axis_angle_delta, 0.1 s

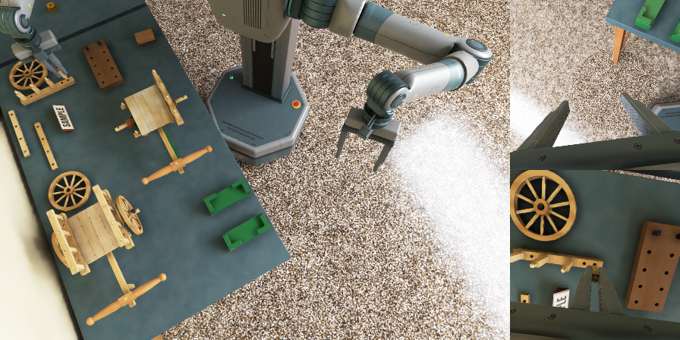R 504 -564 73, 0 0 -100, -81 58 0, 12. L 430 519 219, 28 11 -95, 1 -99 -11, 100. Base. Camera 853 395 1136, -28 -14 -95, -43 90 0

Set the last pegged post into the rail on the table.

right position: 0.0 0.0 -0.3; rotation: -0.34 -0.93 -0.16 0.1; gripper: 0.0
left position: 0.0 0.0 0.0; rotation: -0.86 -0.51 0.03 0.1
base: 0.0 0.0 0.0
